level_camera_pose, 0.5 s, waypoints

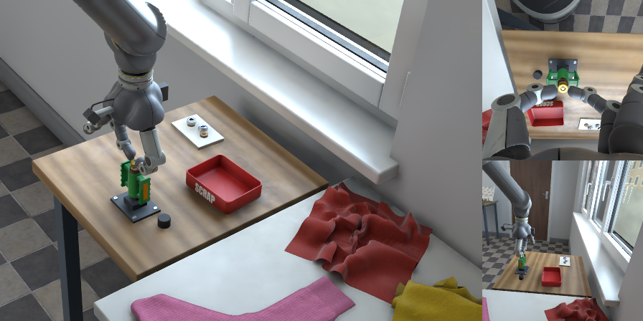R -124 896 1157, 0 100 0, -61 0 79, 17, tips 0 -21 158, 30 124 158, 0 19 161, -30 124 158. Base. Camera 1007, 5 60 80, 100 -8 0
R469724539500600500439500579017t500500500i500500500m500500500r500500500 B500500500

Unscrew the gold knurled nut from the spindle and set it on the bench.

R469724539500600500543500590017t500499500i500501499r500501499
